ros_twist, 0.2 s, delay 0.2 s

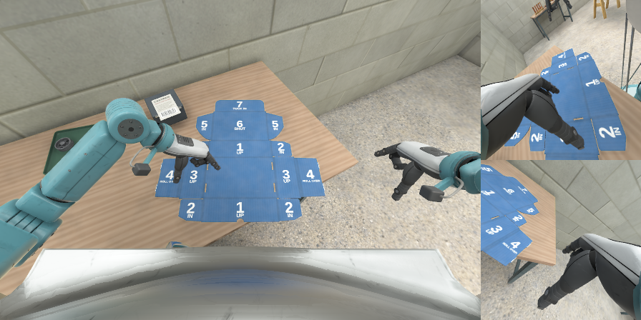R 327 -365 168, 0 0 -100, 100 0 0, 72, tips 15 -12 123, 16 105 124, 6 44 74. L 351 118 120, -20 4 -98, -39 91 11, 72, tips 15 12 123, 16 -106 124, 6 -43 75. Base. Head 0 60. Camera 119 0 595, 50 0 -87, 0 -100 0

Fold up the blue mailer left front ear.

right_twist: {linear: {x: 0.000, y: 0.000, z: 0.000}, angular: {x: 0.00, y: 0.00, z: 0.00}}
right_gripper: {position: 0.072}
right_thumb: {thumb_x: 0.000, thumb_y: 0.000, thumb_z: 0.000}
right_index: {index_x: 0.000, index_y: 0.000, index_z: 0.000}
right_middle: {middle_x: 0.000, middle_y: 0.000, middle_z: 0.000}
left_twist: {linear: {x: -0.090, y: 0.069, z: -0.030}, angular: {x: -0.25, y: -0.32, z: -0.58}}
left_gripper: {position: 0.072}
left_thumb: {thumb_x: 0.000, thumb_y: 0.000, thumb_z: 0.000}
left_index: {index_x: 0.000, index_y: 0.000, index_z: 0.000}
left_middle: {middle_x: 0.000, middle_y: 0.000, middle_z: 0.000}
cmd_vel: {linear: {x: 0.000, y: 0.000}, angular: {z: 0.00}}
head: {pan: 0.00, tilt: 0.00}
